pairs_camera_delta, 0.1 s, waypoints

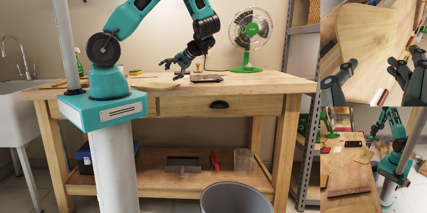R 51 -163 1006, -58 51 64, -60 -80 9, 48, tips 0 -34 122, 19 61 123, 0 29 123, -19 29 123. Camera 1077, -5 -96 -28

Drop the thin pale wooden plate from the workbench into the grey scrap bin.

position x=+8 y=+17 z=-24 rotation rx=+2.8 ry=+0.2 rz=+4.6 grip=-14 thumb thumb_x=+0 thumb_y=+6 thumb_z=-1 index index_x=+0 index_y=-6 index_z=+1 middle middle_x=+0 middle_y=-5 middle_z=-1 ring ring_x=+0 ring_y=-4 ring_z=-1
